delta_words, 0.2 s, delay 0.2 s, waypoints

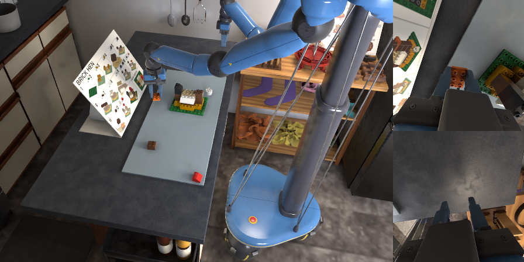R 168 910 1610, 0 100 0, 18 -1 98, 41. L -168 938 1178, 0 100 0, 99 0 12, 31. Base. Camera 1910, 1 71 71, 100 -2 0

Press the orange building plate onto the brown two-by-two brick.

R right 0 L right 0 tipaway 0 close 31 B500553499
